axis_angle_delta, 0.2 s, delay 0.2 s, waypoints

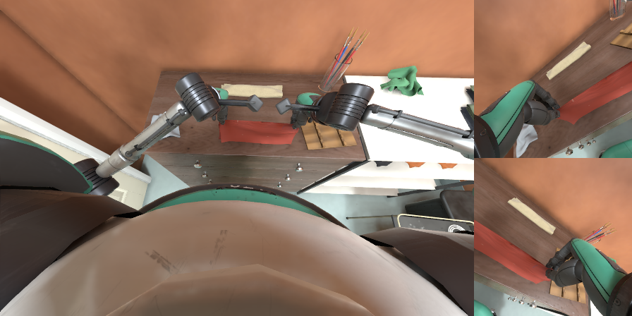R 377 -144 307, 1 1 -100, 100 4 1, 0, tips 15 37 125, 21 50 125, 5 49 125, -13 47 121, -27 49 109. L 368 82 308, -1 0 -100, -100 -3 1, 0, tips 15 -39 125, 21 -52 126, 4 -50 126, -13 -47 122, -28 -49 109. Base. Head 6 66. Camera 72 6 720, 38 4 -92, 10 -99 0

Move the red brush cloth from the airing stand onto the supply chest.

right position: 1.1 0.1 -2.1; rotation: -0.56 -0.83 0.00 0.8; gripper: 0.1; thumb: 0.1 1.2 -0.4; index: -0.1 -0.8 -0.3; middle: -0.1 -0.1 -0.1; little: 0.0 0.1 0.0
left position: 1.2 0.2 -2.2; rotation: 0.12 -0.99 -0.02 1.2; thumb: 0.1 -1.4 -0.5; index: -0.1 0.7 -0.2; middle: 0.0 0.4 -0.2; ring: 0.0 -0.1 0.0; little: 0.0 0.0 0.0
base: 0.0 0.1 0.0
head: -0.3 0.0
